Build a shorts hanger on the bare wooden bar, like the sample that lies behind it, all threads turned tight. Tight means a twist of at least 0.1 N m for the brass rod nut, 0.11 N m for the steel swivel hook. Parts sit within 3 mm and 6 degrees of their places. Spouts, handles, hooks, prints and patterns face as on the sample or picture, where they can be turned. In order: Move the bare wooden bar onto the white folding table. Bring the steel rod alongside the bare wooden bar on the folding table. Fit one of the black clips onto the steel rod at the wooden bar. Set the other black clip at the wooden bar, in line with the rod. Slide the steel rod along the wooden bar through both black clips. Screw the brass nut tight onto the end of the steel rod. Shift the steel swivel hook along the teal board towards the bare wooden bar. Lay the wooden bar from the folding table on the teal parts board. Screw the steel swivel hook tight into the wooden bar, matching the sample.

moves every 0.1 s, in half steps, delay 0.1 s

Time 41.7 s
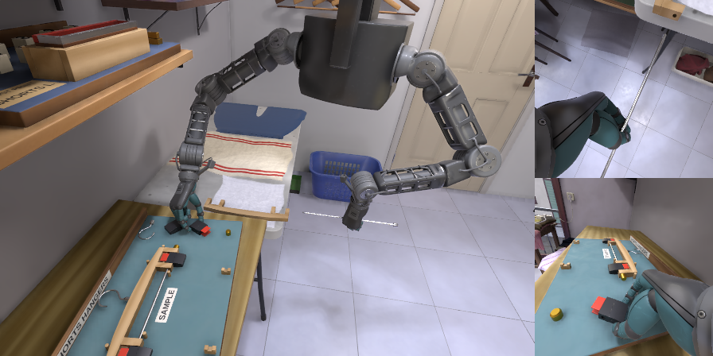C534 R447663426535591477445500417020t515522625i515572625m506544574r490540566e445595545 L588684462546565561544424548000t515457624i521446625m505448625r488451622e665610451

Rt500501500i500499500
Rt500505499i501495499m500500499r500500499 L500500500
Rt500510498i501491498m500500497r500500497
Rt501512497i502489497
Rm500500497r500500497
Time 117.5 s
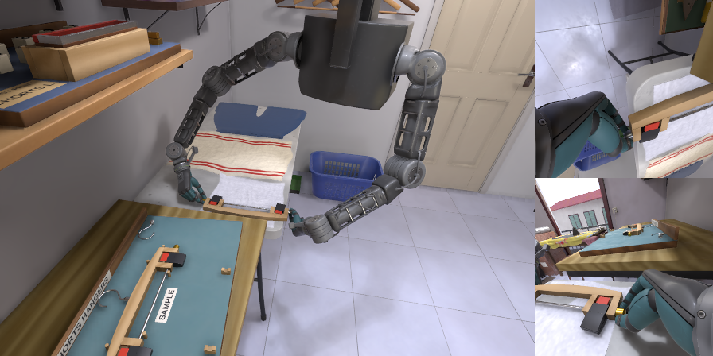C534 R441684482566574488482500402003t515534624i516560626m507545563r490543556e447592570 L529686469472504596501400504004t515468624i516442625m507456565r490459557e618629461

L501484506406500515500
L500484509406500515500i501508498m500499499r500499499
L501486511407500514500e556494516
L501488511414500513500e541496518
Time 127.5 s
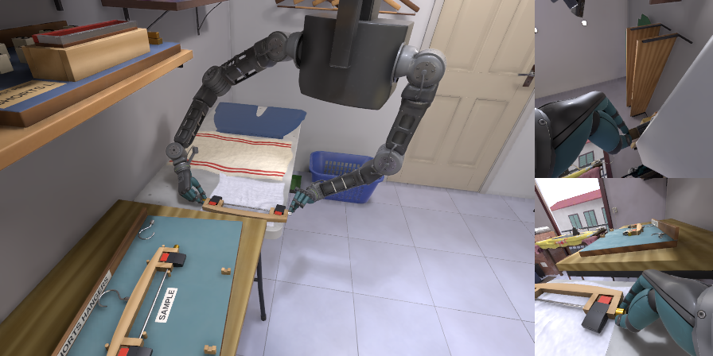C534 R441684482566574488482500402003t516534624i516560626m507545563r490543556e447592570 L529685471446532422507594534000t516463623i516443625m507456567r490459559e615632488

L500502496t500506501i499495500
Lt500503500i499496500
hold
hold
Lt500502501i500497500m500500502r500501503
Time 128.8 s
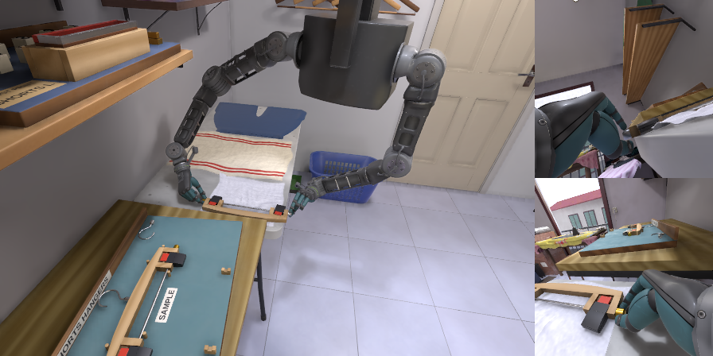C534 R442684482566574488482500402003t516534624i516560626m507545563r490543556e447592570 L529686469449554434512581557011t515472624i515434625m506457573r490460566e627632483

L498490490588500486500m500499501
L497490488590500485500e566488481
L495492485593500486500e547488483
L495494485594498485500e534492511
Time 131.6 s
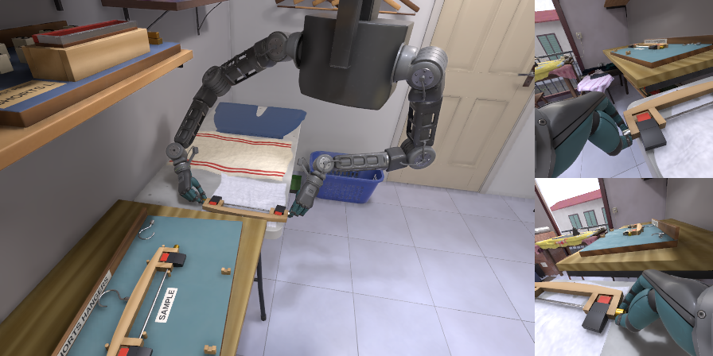C534 R442684482566574488482500402002t515534625i516558625m507545563r490543556e447593570 L529685468458590494518515597001t516464623i516440625m506456568r490459559e644629497

L501500506461500507500i508537478m500500497r500499497
L499500503476500505500
Lm500500497r500499498
hold
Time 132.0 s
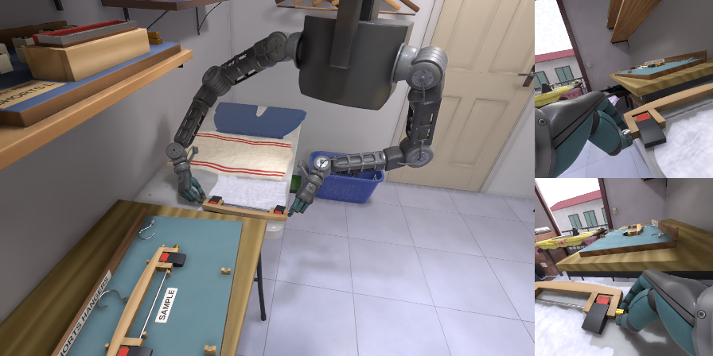C534 R441684482566574488482500402002t514534625i516558625m507545563r490543556e447592570 L529685468455586478517533593001t516464623i516440625m506456565r490458556e643629498

Rt508541478i508464478
hold
hold
hold
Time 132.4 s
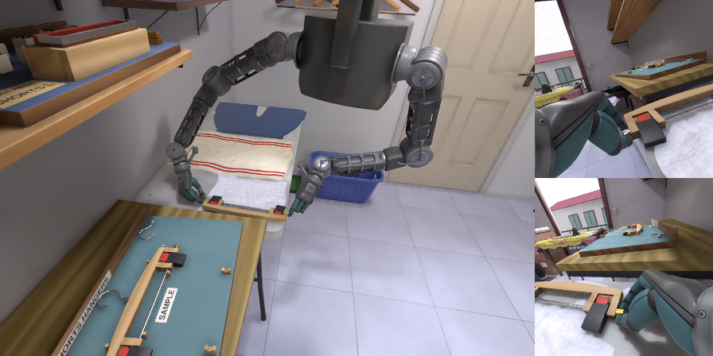C534 R441684482566574488482500402002t514534625i516558625m507545563r490543556e447592570 L529685468455586478517533593001t516464623i516440625m506456563r490458556e643629498

hold
L501500502490500502500
L502502504479500503500t502465481i508538477m500499499r500499500
L502504505469500505500
L501504506466500507500
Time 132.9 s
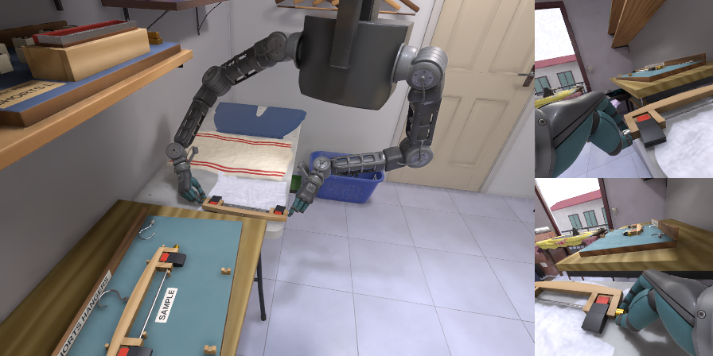C534 R441684482566574488482500402002t514534625i516558625m507545563r490543556e447592570 L529685468454583470517542589001t516464623i516439625m506455563r490457556e642629497

L501502506466500507500
L500502504472500506500t501467483i508540476
L501500502484500503500
hold
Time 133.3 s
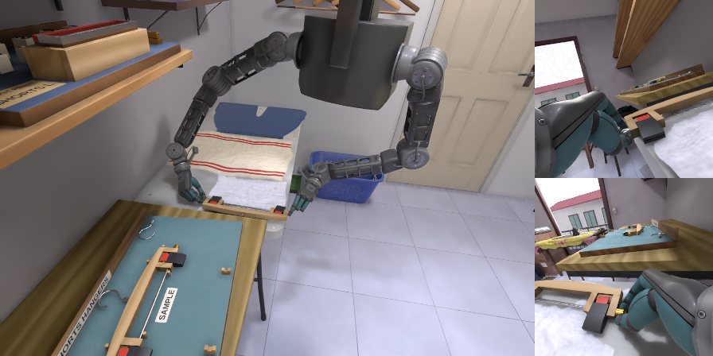C534 R441684482566574488482500402002t515534625i516557625m507545563r490543556e447592570 L529686468450573453515560579001t517462622i516438625m506455562r490457556e639630496

Lt501469484
L500500500
R500500500503500501500
R500500500506500499500
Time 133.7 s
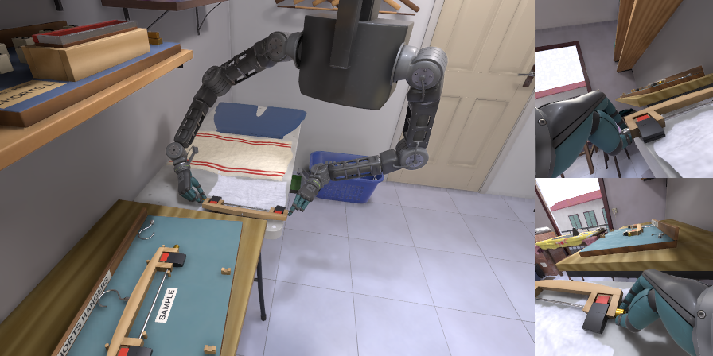C534 R441684482566574488482501402002t514534625i516557625m507545563r490543556e447592571 L529686468450573453515561578001t517462622i516438625m506455562r490457556e639630496

R500500500511500499500 L500498500
R499498498516500497500 L500496500
R498498496523500496500 L500496500
R498496495524500495500 L500496500
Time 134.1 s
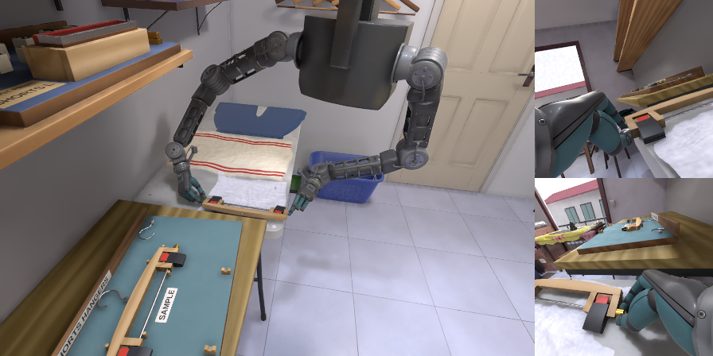C534 R442684482567574496482511402002t514534625i516557625m507545563r490543556e445590569 L529685468450573453515560578001t517462622i516438625m506455562r490457556e639630496

R498496495526500495500t509542477i508465479 Lt500469485i508541475
R498496496526500495500
R498496496525498497500
R498496496521498497500 Lt504468483i506533481
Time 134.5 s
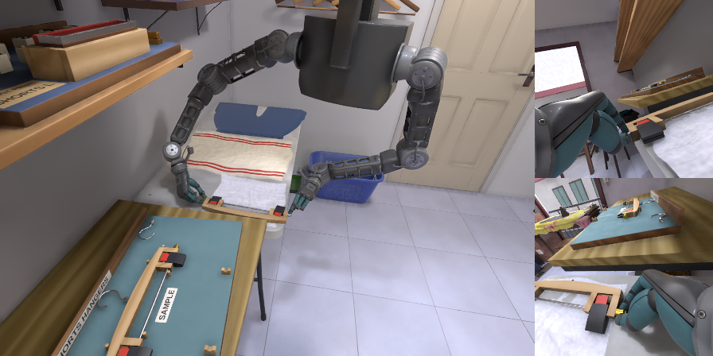C534 R441683482569572507482527405002t515534625i516558625m507545563r490543556e443589565 L529684468450573453514561578000t515460622i517445623m506455562r490457556e639630496

R499498498514500498500 Lt505470483i506528483
R500500500 Lt506475487i504522488m500500501
R500500500 Lt505480491i503518491r500501501
Lt503507503i499495503m500502512r500503510
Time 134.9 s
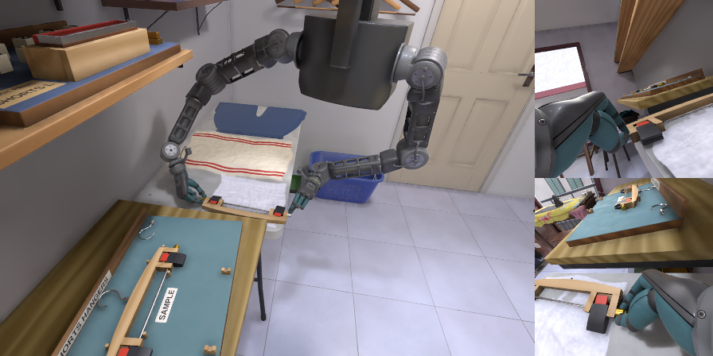C534 R441683482570570513483535408002t515534625i516558625m507545563r490543556e442588563 L528683469450572452514561578000t513457621i517449622m506455563r490457556e639630496

Lt502507503
Li499497502
Li499501501
Li500503501
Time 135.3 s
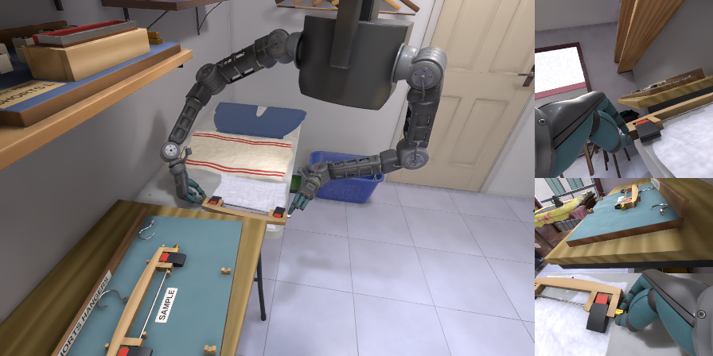C534 R441683482570570513483534408002t515534625i516558625m507545563r490543556e442588563 L529684469450572452515561578000t515463624i516444625m506457574r490460566e639630496

Lt500510500i498488500
Li498486499
Li498485498
Li499490498
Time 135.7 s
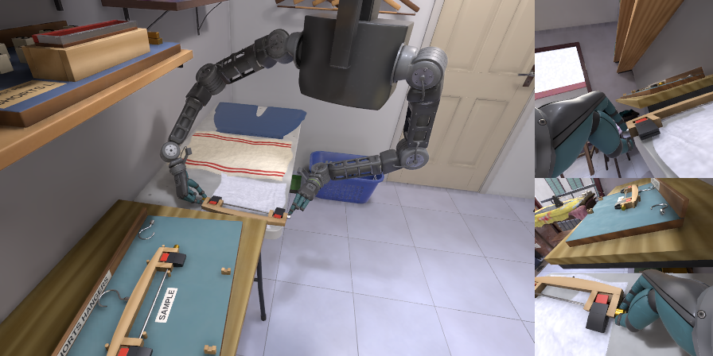C534 R441683482570570513483534408002t516534625i516558625m507545563r490543556e442588563 L529685468450573452515561578013t514472624i515432625m507457575r490460566e639630496

L500500500i500496499
Li500503501
Li500505501
Li500505501
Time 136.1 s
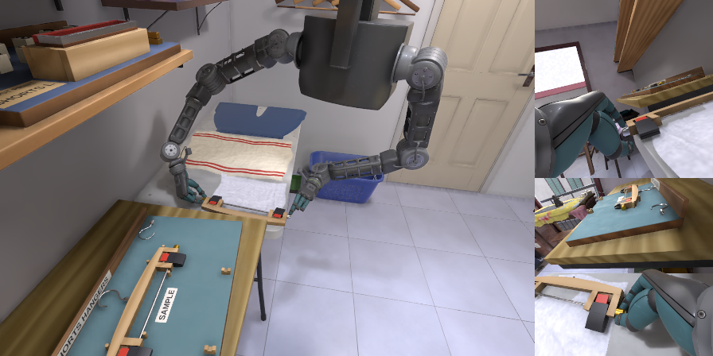C534 R441683482570570513483535408002t516534625i516558625m507545563r490543556e442588563 L529685468450573453515561578015t515473624i515430625m507457574r490460566e639630496

hold
hold
Li500502500
hold
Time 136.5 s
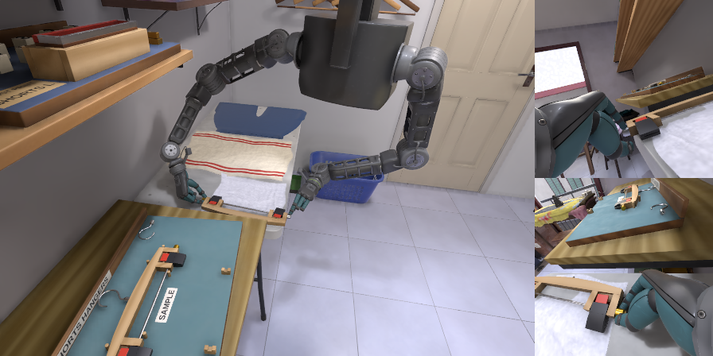C534 R441683482570570513483535408002t516534625i516558625m507545563r490543556e442588563 L529685468450573453515561578013t515473624i515433626m507457574r490460566e639630496

hold
hold
L500498496508502498500
L503492483527506496500i500502499
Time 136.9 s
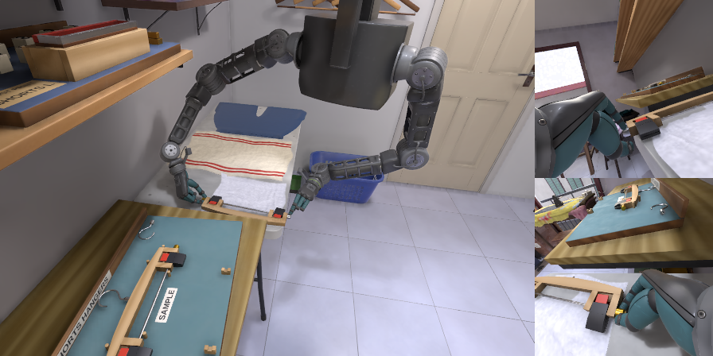C534 R441683482570570513483535408002t516534625i516558625m507545563r490543556e442588563 L529685468450574454515559579013t515473624i515433626m507457574r490460566e640630496

L505486473546508494500
L501490473558506491500i500501500
L495494480563504489500
L493498484565502488500i500499500
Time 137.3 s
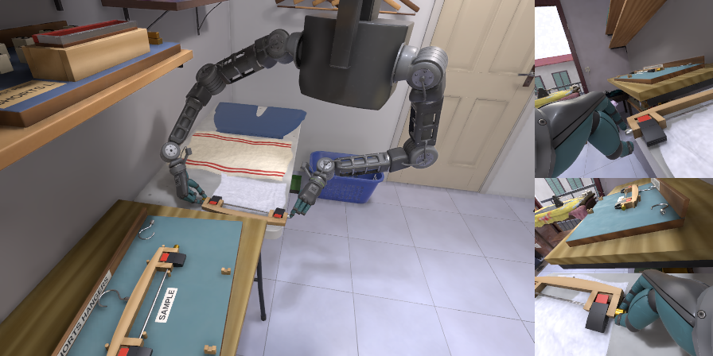C534 R442683482570570513483535408002t516534625i516558625m507545563r490543556e442588563 L530684465453586481521531593012t515473624i515435625m507457574r490460566e646628496

L493500484567500487500
L494504483568500484500
L493508485572502485500e468512440
L494510487578504482500
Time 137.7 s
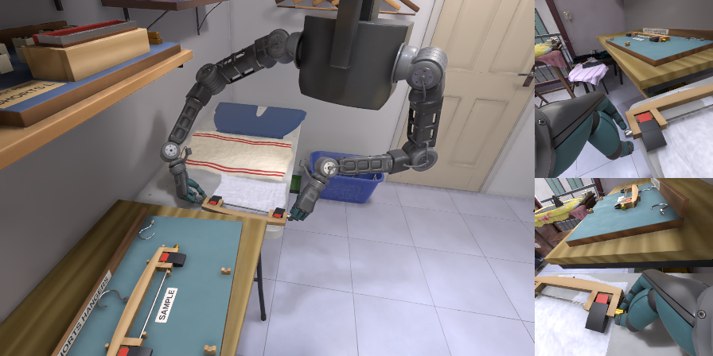C534 R441683482570570513483535408002t516534625i516558625m507545563r490543556e442588563 L528684463462588529521478595013t515473624i515434625m507457575r490460566e642630489

L496514486582504482500
L493514490584502481500
L494514496576502483500e442504445
L496512500561502485500e453500451
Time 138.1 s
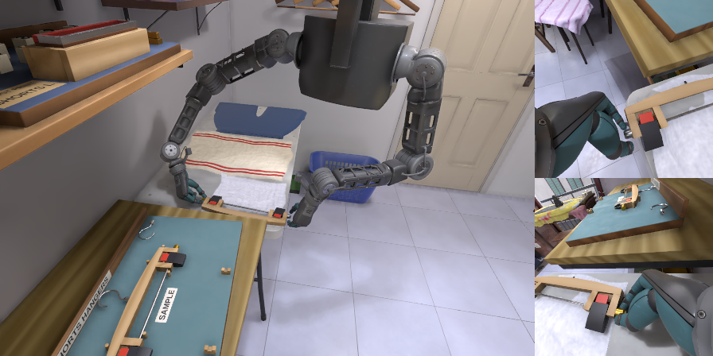C534 R441683482570570513483535408002t516534625i516558625m507545563r490543556e442588563 L527685463471566569518433572013t515473624i515434625m507457575r490460566e634631479

L498508501536500492500e472498469
L501504502
L502502504504500498500
hold
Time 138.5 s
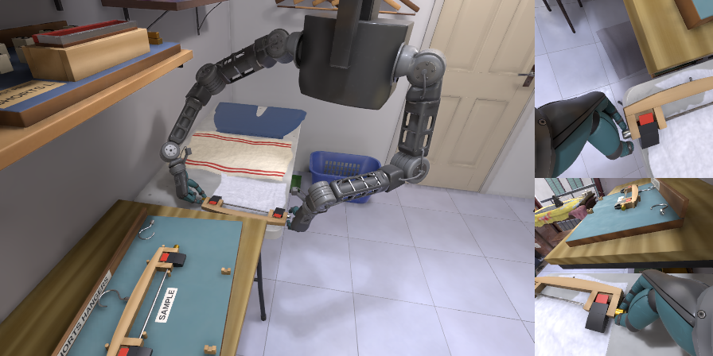C534 R441683482570570513483535408002t516534625i516558625m507545563r490543556e442588562 L527686463474550582515418555013t515473624i515434625m507457575r490460566e628631473

hold
hold
hold
L498498496505502498500t500496500i500503500
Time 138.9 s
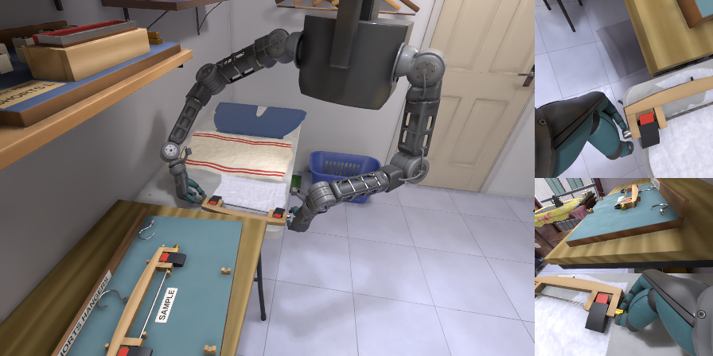C534 R441683482570570513483535408002t516534625i516558625m507545563r490543556e442588562 L527686463474550583515418555013t515473624i515434625m507457575r490460566e628631472

L498496490511504495500e488496473
L497496488509504496500t500496500i500503500e490496474
Lt500496500i500503500e496498486
Lt500496500i500503500
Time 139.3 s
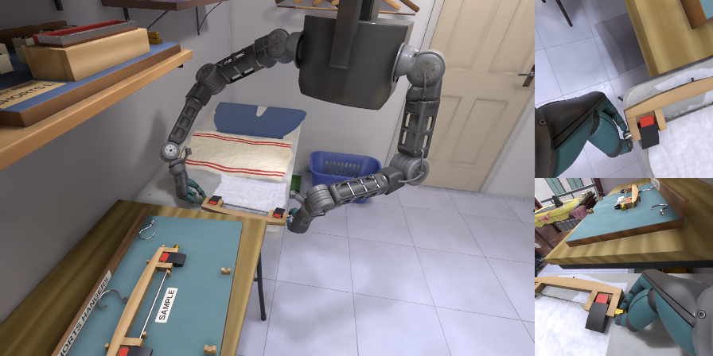C534 R441683482570570513483535408002t516534625i516558625m507545563r490543556e442588562 L527685462477546586514414550007t515469624i515437625m507457574r490460566e625631469

Lt500501500i500504500
Rt507542476i508465480 L500500500i500502500
Lt501485495i502513495m500500498r500500499
L499498503490500502500t504469488i505526488m500500497r500500497
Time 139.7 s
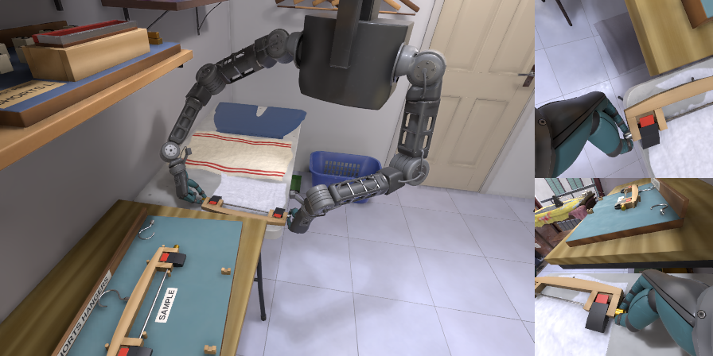C534 R441683482570570513483535408002t516535624i516558625m507545563r490543556e442588562 L527685462477546586514414550004t515468624i516441625m507457574r490460566e626631469

L501496502478498506500t505460479i507535479m500500497
L502496504467498509500t505462480m500500497r500500497
L501496506458500510500m500500497r500500497
L501494506457500511500t504464481i507536479m500500497
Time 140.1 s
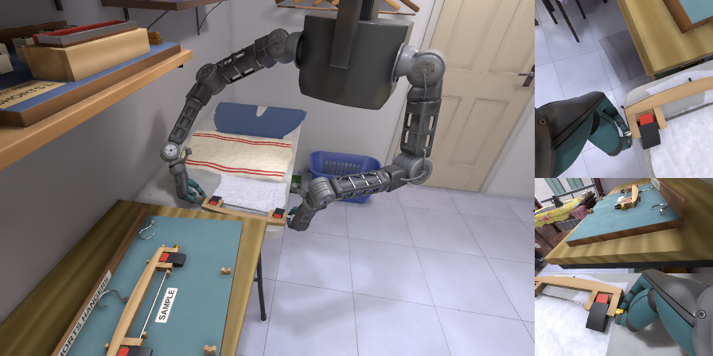C534 R441683482570570513483534408002t516535624i516558625m507545563r490543556e442588562 L527685462475559576516425564001t516465623i516440625m507456570r490460562e629631471

L501494506457500511500t504465482m500500497r500500497
L500494504461500511500
L500496504468500508500t503467483i508539476m500500497r500499497
hold
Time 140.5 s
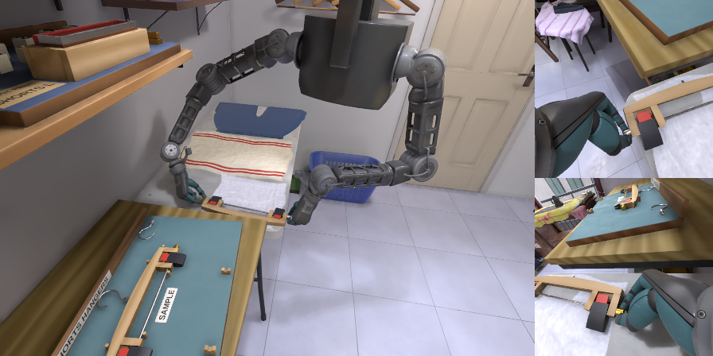C534 R441683482570570513483534408002t516535624i516558625m507545563r490543556e442588563 L527685462470578555521449583000t516462623i516438626m507456567r490459558e637630476

Lm500500497r500499498
L499500498498500501500
hold
Lt502468484m500499499r500498499
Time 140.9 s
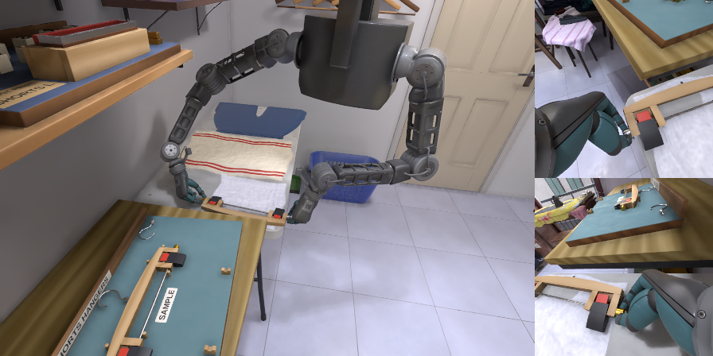C534 R441683482570570513483534408002t516535624i516558625m507545563r490543556e442588563 L527685462469579553522451585000t516462623i515438626m507456564r490458556e637630477

hold
hold
L499498503486498504500
L500498504472498506500
L502498508460500509500
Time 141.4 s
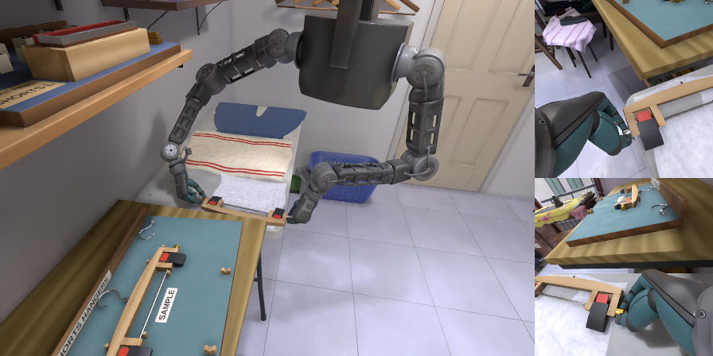C534 R441683482570570513483534408002t515535624i516558625m507545563r490543556e442588563 L527685462468580551522454586000t516462622i515438626m507455563r490456555e638630477

L502498508452500511500e525496530
L502500508447498513500t502469484i509541475e526494537
L503502512447498513500i508538477
L504508514456500509500t503466483i506531482
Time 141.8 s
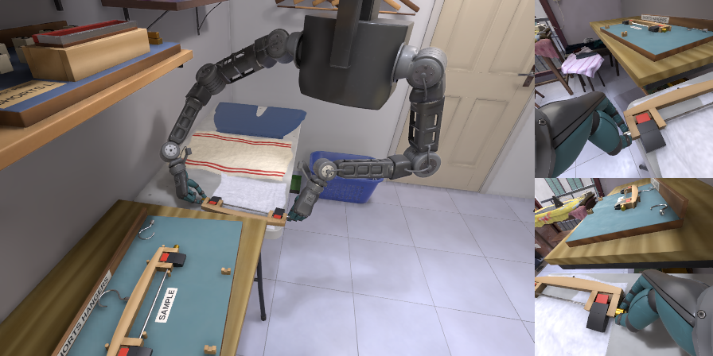C534 R441683482570570513483534408002t515535624i516558625m507545563r490543556e442588562 L527684462460590519523490597000t516462623i517446623m507455563r490456555e644629486

L503512512466500507500t502470485
L503512507480500505500
L502514504t503472485i505527484
hold
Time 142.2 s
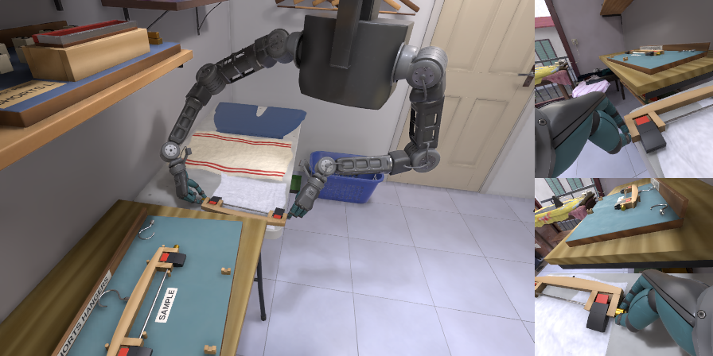C534 R441683482570570513483534408002t515535624i516558625m507545563r490543556e442588562 L527684463456590500523511597000t516459622i517444624m507455563r490456555e645629490

hold
Lt503476487i505525486m500500501r500501502
Lt501490495i502512494m499499503r500502504
Lt499507501i499496500m499501509r500503509
Lt499513503i498490502m500501506
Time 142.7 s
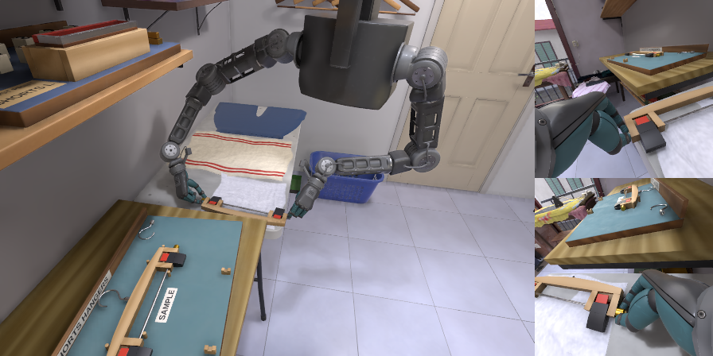C534 R441683482570570513483534408002t515535624i516558625m507545563r490543556e442588562 L527684463455590500523511597000t516460622i517444623m506455565r490458559e645629490

Lt499515503i498488502r500501506
Lt498513502i498490502m500500502
Lt500504500i500497500
Lt500499500i500501500m500500502
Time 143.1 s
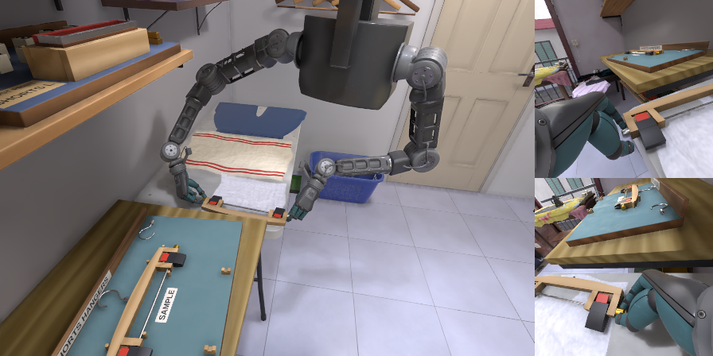C534 R441683482570570513483535408001t516535624i516559625m507545563r490543556e442588562 L527685463456590501523511597016t515475624i515432625m506456572r490460566e645629490

L502498499m500500502
L503496501
L504490500
R501500502 L509482500m500500501
R501500506 L513476499
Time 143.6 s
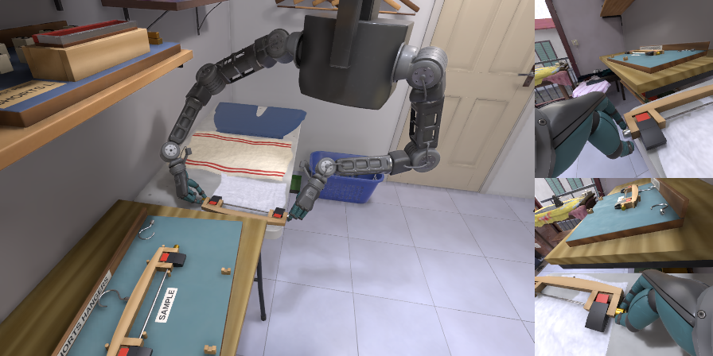C534 R441683482570570513483535408001t516535624i516559625m507545563r490543556e442588563 L528684463456590501523511597013t515473625i515433626m506456574r490460566e646628490

R503500512 L515474500
R502500514 L513474500
R500498515 L512476501
R500500513t505541477i508464479 L509480500
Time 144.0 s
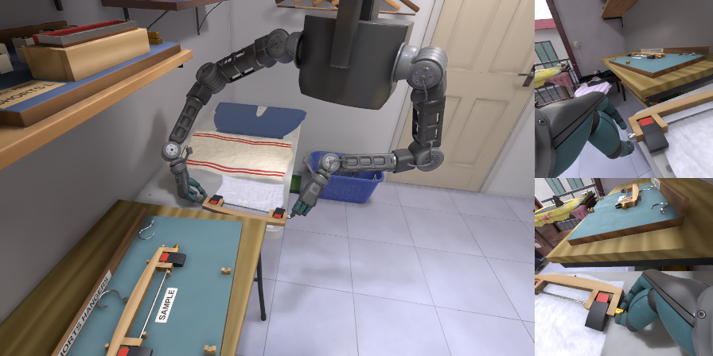C534 R442683484570570513483535408001t517535624i516559625m507545563r490543556e442587564 L531678463456590501523511597013t515473625i515433626m507457574r490460566e649627490

R501502513 L506486499
R502504510 L504492500
R501502506
hold
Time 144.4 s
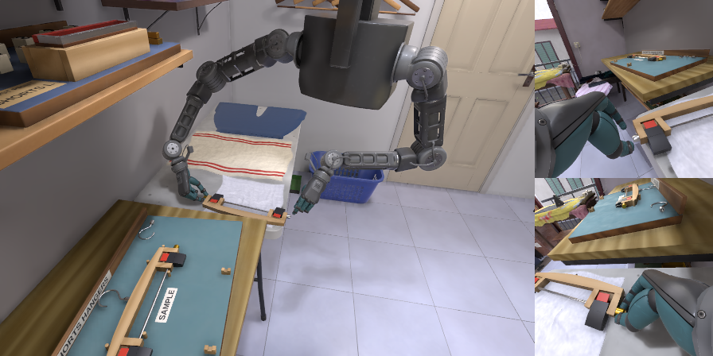C534 R442683486570570513483534408001t517535624i516559625m507545563r490543556e442587566 L532676463456590501523511597013t515473625i515433626m507457574r490460566e650627490

R499500503502498499500
hold
hold
hold
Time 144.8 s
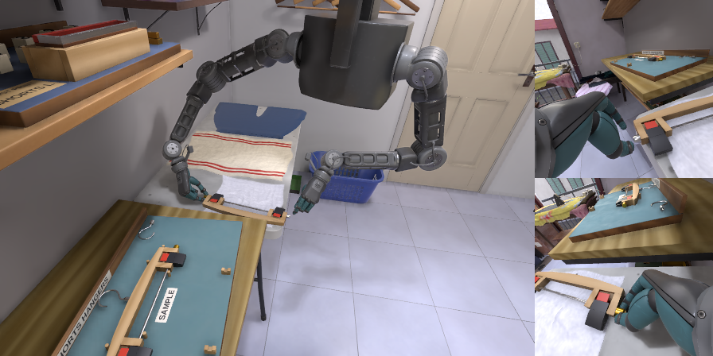C534 R442683487570570514483535408001t517535624i516559625m507545563r490543556e442587565 L532676463456590501523511597013t515473625i515433626m507457574r490460566e650627490

R500500500500500500500t502522492i504480492
Rt499500500i500499500
Rt500498500i499502500
Rt499497499i498504499
Rt500490499i499510499m500500502r500499502
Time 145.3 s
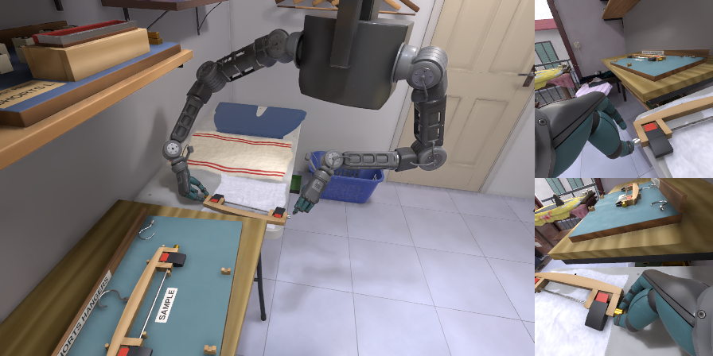C534 R442684487570570514483535408005t517533625i516560626m507545563r490543556e442587566 L532676463456590501523511597013t515473625i515433626m507457574r490460566e650627490

Rt499479500i499523500m500499505r500499505
Rt499470500i499531501m499500506r500499505
Rt499477500i499532500m499500506r500499505
Ri499533498m500500506r500499505
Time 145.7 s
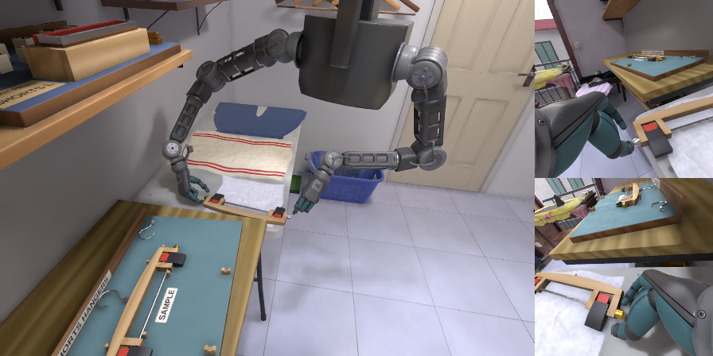C534 R442683487570570514483535408036t516508625i517574626m506544569r490542561e442586566 L532676463456590501523511597013t515473625i515433626m507457574r490460566e650627490

Rt499496500i498533496r500499504
Ri497533494r500499503
Ri497532492
Ri494531491
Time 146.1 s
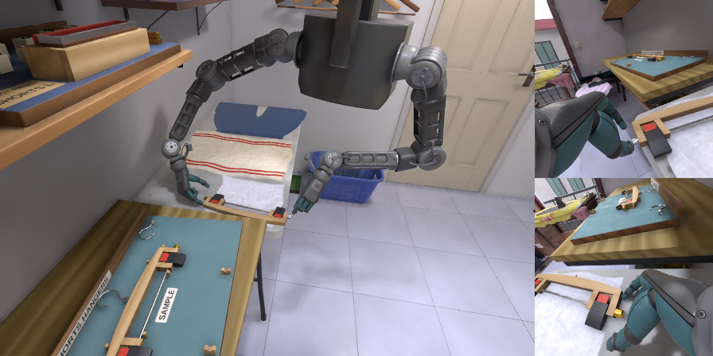C534 R441682487570570513483534407051t515500625i519587627m507544574r490541565e442586566 L532676463456590501523511597013t515473625i515433626m507457574r490460566e650627490

Ri493528491
Ri491525491
R507516501i490518491
R505514502i489515492
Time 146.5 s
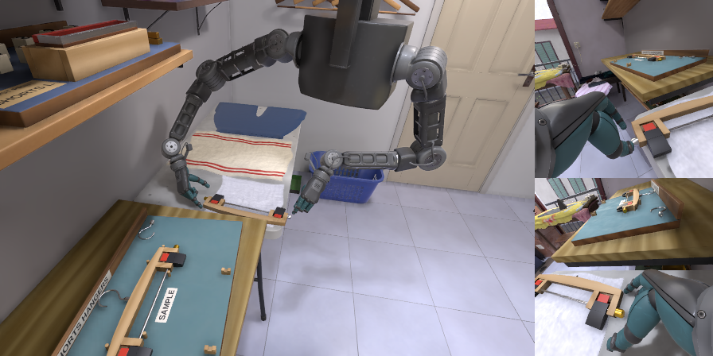C534 R441681486570570512484532407058t515500625i520601625m507544574r490540566e442586566 L532676463456590501523511597013t515473625i515433626m507457574r490460566e650627490

R503510501i489510493
R496502502i488505495
R489490501i489504495
R486472502i490502495
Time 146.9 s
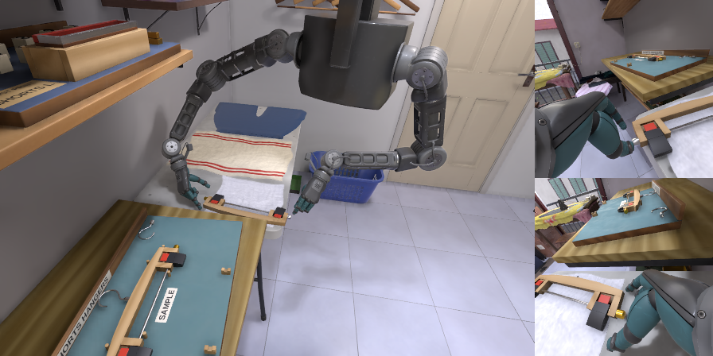C534 R441681486570570512484532407061t515500625i515608623m507544574r490540566e442585566 L532676463456590501523511597013t515473625i515433626m507457574r490460566e650627490

R486452502i495500496
R488432497503502501500i502491501
R491424491502506504500i504487503
R494426481502514508500i504489504
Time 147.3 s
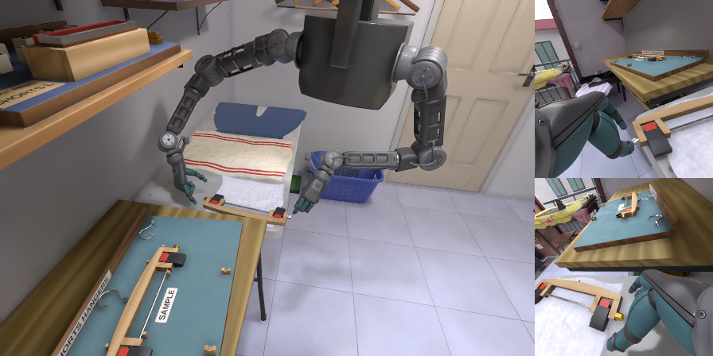C534 R439670486570571513482534408058t515500625i511602622m507544574r490540566e440577570 L532676463456590501523511597013t515473625i515433626m507457574r490460566e650627490

R493436470501522513500
R489450457504530518500
R487462442505540524500i501499500
R488472435506544528500
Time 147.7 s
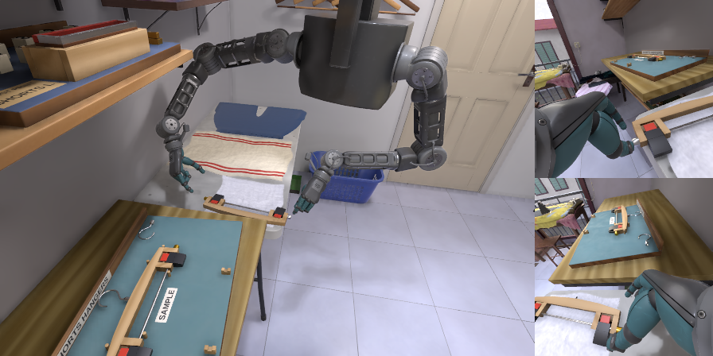C534 R436658479563578503463534413054t515500625i515594625m507544574r490540566e438569573 L532676463456590501523511597013t515473625i515433626m507457574r490460566e650627490

R489476437505544526500
R489478437507544525500
R487478433510546526500
R485480428513548529500e494538443
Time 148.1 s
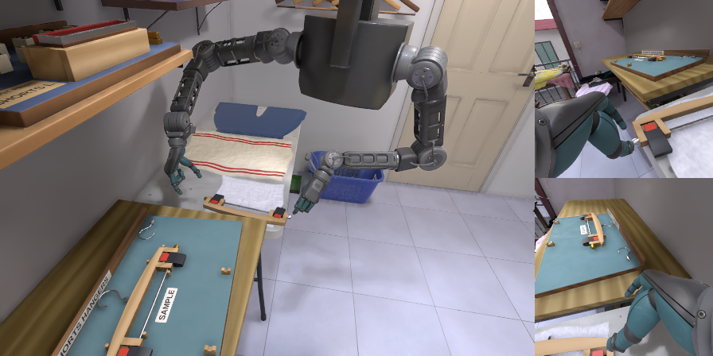C534 R433654465546588491433528431054t515500625i515593625m507544574r490540566e437570569 L532676463456590501523511597013t515473625i515433626m507457574r490460566e650627490

R483482424515550528500
R482484422519552527500
R483490424522552525500
R482494422523550522500
